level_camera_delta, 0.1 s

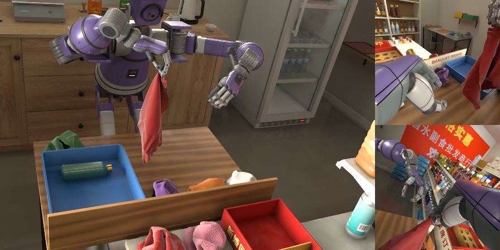R -1 526 1191, 36 93 7, 93 -37 4, 0, tips 13 43 125, 22 51 126, 4 47 126, -12 47 122. L 195 659 1294, -64 76 -8, -3 9 100, 29, tips 15 -25 124, 21 -69 125, 4 -69 125, -12 -69 121. Base. Camera 927, 8 52 85, 99 -16 0

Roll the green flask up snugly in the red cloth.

R502497507498487499500t503516494i499491497m501496498r500501500 L499511506503500508501t500500500i500500500m500500500r500501500 B500500500
